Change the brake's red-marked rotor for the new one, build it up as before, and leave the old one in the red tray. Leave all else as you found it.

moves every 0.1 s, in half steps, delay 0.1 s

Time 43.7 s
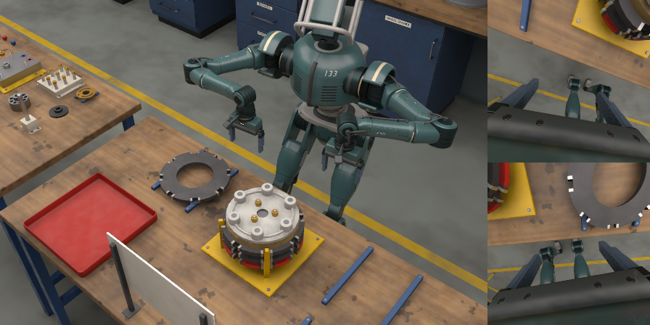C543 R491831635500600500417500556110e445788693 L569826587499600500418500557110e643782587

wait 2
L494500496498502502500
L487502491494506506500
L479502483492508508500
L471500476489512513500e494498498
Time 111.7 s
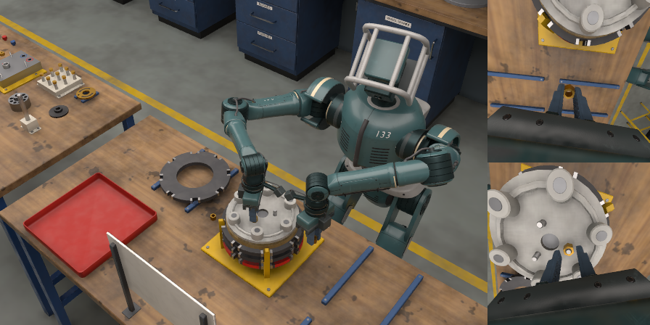C543 R496828544500600500479500402029e482781618 L538818513500600500575500566018e611747509

R500508500500498500500
R500500500
R500500500500500500471
hold
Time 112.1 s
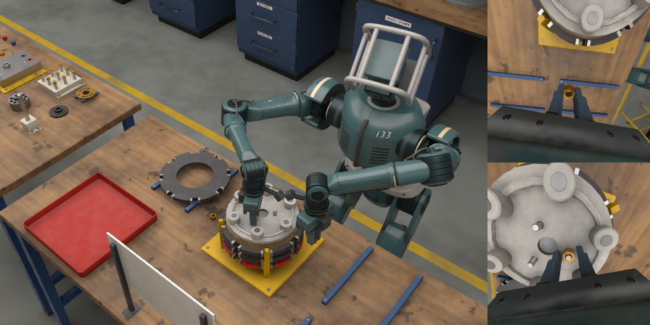C543 R496830544500600500480500402029e482782618 L538818513500600500575500566018e611746509

hold
hold
hold
hold
R500498500500454500500 L500522500
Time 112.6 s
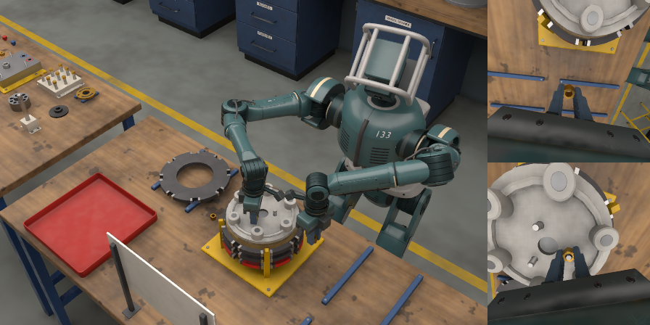C543 R496830544500600500480500402018e482782618 L538818513500600500575500566018e611747509

R502498500500408500500 L500550500
R502498500500392498500 L500578500
R502498500500390498500 L500596500
R502498500500390498500e500496500 L500606500
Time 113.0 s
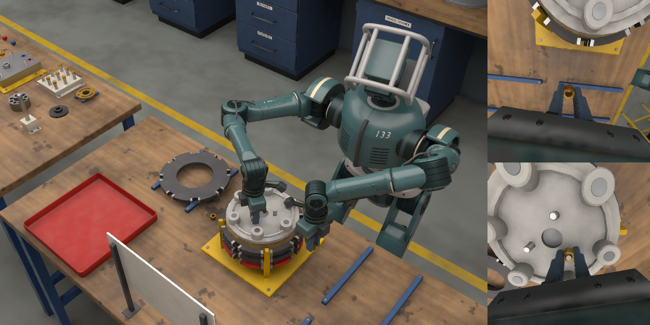C543 R496830544500600500534500406018e481783618 L538828513501600500575500566018e609750508

R502498500500390498500 L500606500
R502498500500390498500 L502606500
R502498500500390498500 L502604500e479564483
R502498500502390498500 L500596500e483564485
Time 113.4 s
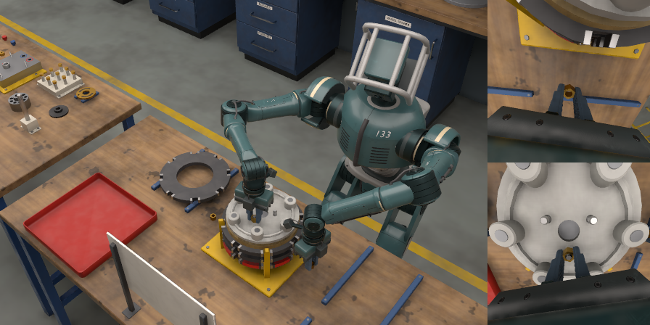C543 R496830544499600500596500472018e481783618 L538855514501600500575499566018e602765504

R502498500502390498500 L500582498e482554493
R502498500500390498500 L500558500e490542495
R502498500500390498500 L502536500e501536490
R502498500500390498500 L502516498e504524492
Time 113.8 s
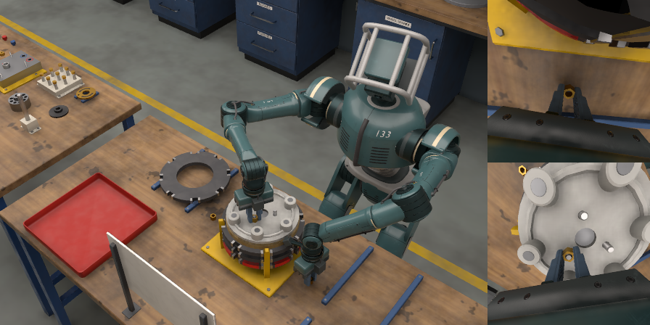C543 R496830544500600500590500543018e481784618 L538870514500600500575499566018e599773503

R502498500502390498500
R502498500502390498500
R502498500502390498500
R502498500502390500500
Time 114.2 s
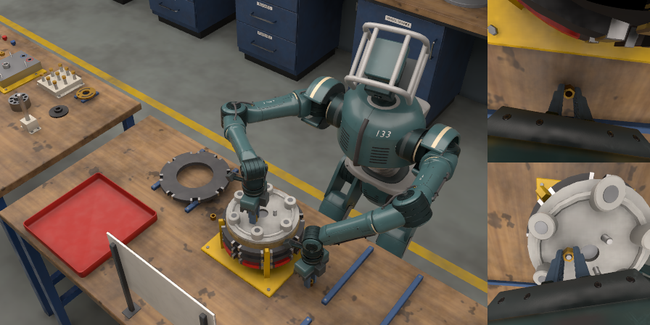C543 R496830544500600500519500598018e481785618 L538871514500600501575500566018e600776501

R502498500502390500500
R502498500502390498500
R502498502502390500500 L500504500
R502498502502390500500
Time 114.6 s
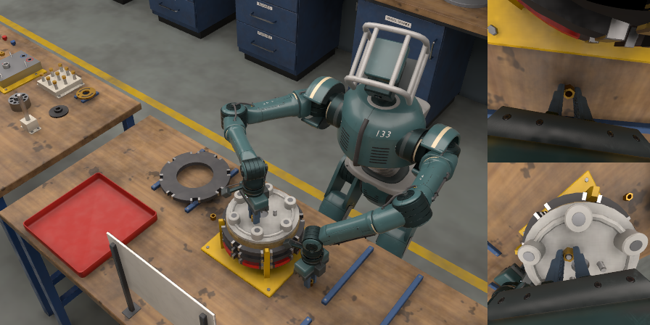C543 R496830544500600500440500580018e481786618 L538871514500600501575500566018e600776501

R502498502502390500500
R502498500502390500500
R502498502502396500511 L502504500498500500526
R502498502502436500500
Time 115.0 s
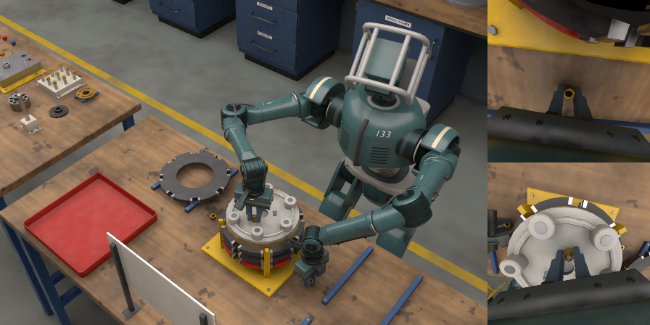C543 R496830544500600499400500510018e481786617 L538871514500600500575500566019e600776502

R502500500502478500500
R500500500
hold
hold
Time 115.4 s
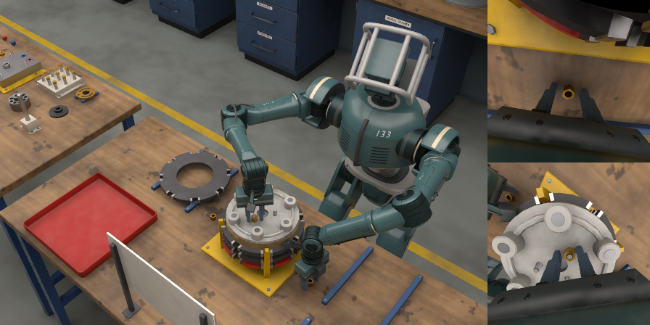C543 R497830544500600500400500491029e481786617 L538872514500600500575500566044e600776502

R500502500500508500500e500494500 L500494500
R500502500500550500500e500490502 L500474500
R500500500500594500500 L498450500
R498498500500614500500 L498424500
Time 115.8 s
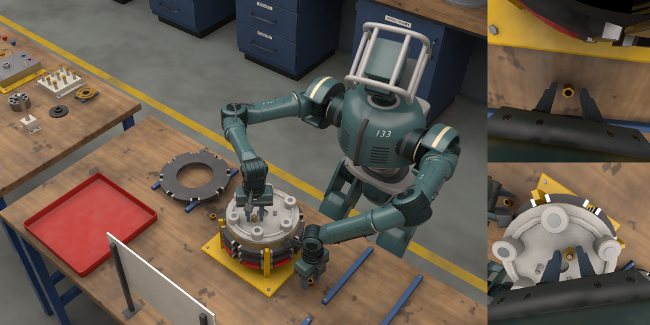C543 R497830544500600500401500517029e481785617 L538868514500600500575500566044e601773502

R500498500500618502500 L500402500
R500500500500618502500 L506394504502500500500
R500500500500618500500 L512394507502500500514
R500500500500620500500 L525398515500498500500
